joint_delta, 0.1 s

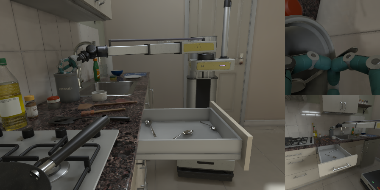R joints 56 250 278 41 -33 0, 773 -928 1090, 76 -49 -41, -15 -76 63, 1, tips 0 -10 133, 5 2 131, -7 6 133. Torso joints 712. Camera 1710 -254 1198, -95 -19 -25, -18 98 -4

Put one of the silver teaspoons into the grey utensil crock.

R500500500500500500499t500499500i501500500m499500500
